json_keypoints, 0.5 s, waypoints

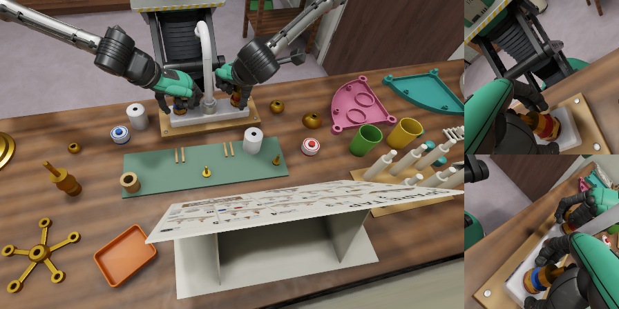R 411 -49 830, 0 -2 -100, -23 97 -2, 45, tips 15 17 124, 24 77 125, 6 77 125, -10 40 65, -21 39 60. L 407 104 832, 1 -2 -100, 99 15 0, 46, tips 15 -16 124, 24 -77 125, 6 -77 125, -10 -40 66, -22 -39 59. Base. Camera 887 -40 1335, -52 15 -84, 22 98 5
{"right": {"points": [410.8, -46.3, 950.4, 418.3, -80.5, 831.1, 403.1, -17.1, 829.8], "thumb": [15.1, 16.5, 124.0], "index": [23.8, 76.9, 125.1], "middle": [6.1, 76.5, 124.6], "ring": [-9.5, 40.2, 65.4], "little": [-21.4, 38.6, 59.5]}, "left": {"points": [406.6, 105.5, 951.9, 439.9, 108.4, 832.1, 375.0, 98.7, 831.8], "thumb": [15.2, -16.4, 124.3], "index": [23.5, -76.7, 125.3], "middle": [6.1, -77.1, 124.8], "ring": [-9.7, -40.3, 65.7], "little": [-21.6, -38.8, 59.3]}, "base": [0.0, 0.0, 0.000]}

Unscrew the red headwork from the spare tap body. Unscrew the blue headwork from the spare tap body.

{"right": {"points": [410.3, -46.8, 951.8, 406.0, -68.0, 832.0, 414.8, -27.5, 831.6], "thumb": [16.1, 34.3, 121.5], "index": [23.0, 65.9, 124.2], "middle": [6.1, 66.5, 123.6], "ring": [-9.5, 40.2, 63.1], "little": [-20.5, 38.7, 56.8]}, "left": {"points": [406.9, 106.4, 950.9, 423.5, 99.6, 831.0, 391.0, 111.8, 830.9], "thumb": [15.7, -33.9, 122.0], "index": [23.1, -66.0, 124.4], "middle": [6.1, -67.1, 123.9], "ring": [-9.7, -40.3, 63.1], "little": [-20.6, -39.1, 57.4]}}
